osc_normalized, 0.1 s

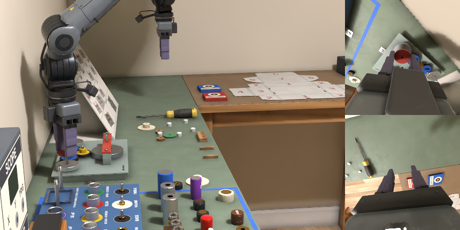R 143 -229 182, 0 0 -100, 1 -100 0, 46. L 433 466 74, 0 0 -100, 51 -86 0, 43. Base. Camera 267 1793 526, -7 -96 -27, -100 8 -2

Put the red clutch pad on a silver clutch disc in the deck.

[0.000, 0.000, 0.000, 0.000, 0.000, 0.000, 0.03, -0.001, 0.002, -0.015, 0.000, 0.000, 0.000, 0.30, 0.000, 0.000, 0.000]
